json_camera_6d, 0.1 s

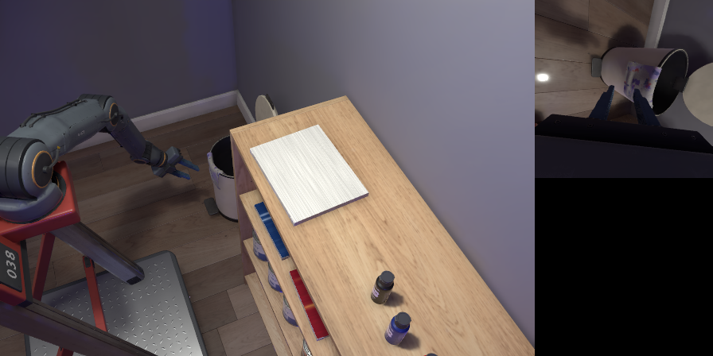R -316 -24 2011, 57 28 77, 72 -63 -30, 45. Camera 1914, 0 -61 -79
{"arm": {"position": [-0.316, -0.024, 2.011], "rotation": [-0.402, -0.727, 0.556, 0.718, -0.627, -0.301], "gripper": 0.045}}

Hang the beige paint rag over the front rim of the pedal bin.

{"arm": {"position": [-0.316, -0.024, 2.011], "rotation": [-0.402, -0.727, 0.556, 0.718, -0.627, -0.301], "gripper": 0.045}}
